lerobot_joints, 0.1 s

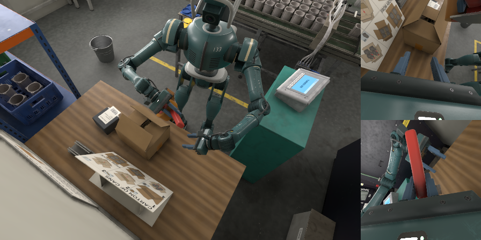R joints 63 37 -50 101 -80 48 13, 525 -10 333, 27 91 -31, 68 -41 -61, 22. L joints 76 26 -60 59 -67 82 -66, 589 73 250, -6 -77 -64, -100 8 0, 50. Torso joints 387. Base. Camera 994 145 1099, -50 -14 -85, -34 94 4
{"right_j1.pos": 63.0, "right_j2.pos": 37.0, "right_j3.pos": -49.9, "right_j4.pos": 100.5, "right_j5.pos": -80.2, "right_j6.pos": 48.3, "right_j7.pos": 13.0, "right_grip.pos": 20, "left_j1.pos": 76.1, "left_j2.pos": 26.0, "left_j3.pos": -60.0, "left_j4.pos": 58.9, "left_j5.pos": -67.5, "left_j6.pos": 81.6, "left_j7.pos": -65.7, "left_grip.pos": 45, "t1.pos": 386.7, "forward.pos": 0.0, "left.pos": 0.0, "turn_left.pos": 0.0}

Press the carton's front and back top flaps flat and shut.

{"right_j1.pos": 54.6, "right_j2.pos": 38.0, "right_j3.pos": -41.4, "right_j4.pos": 104.2, "right_j5.pos": -75.6, "right_j6.pos": 38.5, "right_j7.pos": -0.6, "right_grip.pos": 0, "left_j1.pos": 76.1, "left_j2.pos": 26.1, "left_j3.pos": -60.1, "left_j4.pos": 59.0, "left_j5.pos": -67.5, "left_j6.pos": 81.6, "left_j7.pos": -65.6, "left_grip.pos": 45, "t1.pos": 386.8, "forward.pos": 0.1, "left.pos": 0.0, "turn_left.pos": 0.0}
